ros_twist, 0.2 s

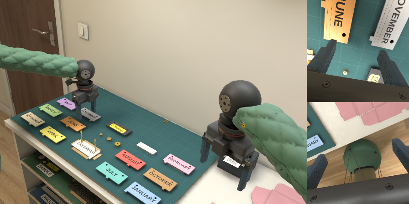R 651 -85 1091, 0 0 -100, 0 -100 0, 110. L 650 630 880, -1 -1 -100, 98 21 -1, 70. Camera 144 -369 1606, 58 64 -51, 77 -64 6

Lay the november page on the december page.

right_twist: {linear: {x: 0.000, y: 0.000, z: 0.000}, angular: {x: 0.00, y: 0.00, z: 0.00}}
right_gripper: {position: 0.110}
left_twist: {linear: {x: 0.113, y: 0.186, z: -0.046}, angular: {x: 0.00, y: 0.00, z: 0.00}}
left_gripper: {position: 0.070}
